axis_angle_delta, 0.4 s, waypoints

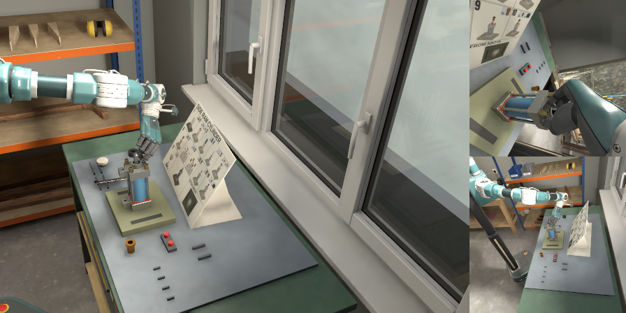R 422 -423 1000, -45 30 -84, -57 -82 2, 4, tips 14 32 124, 16 57 125, 7 45 63, -10 43 56, -22 42 50. Base. Camera -697 -1204 1920, 77 31 -56, 40 -91 6

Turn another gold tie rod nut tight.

position: 0.0 -0.1 0.0; rotation: 0.04 0.03 1.00 2.3; gripper: 1.2; thumb: 0.0 -0.5 -0.1; index: -0.1 0.7 0.0; middle: 0.0 -0.1 0.3; ring: 0.0 -0.1 0.3; little: 0.0 -0.1 0.2
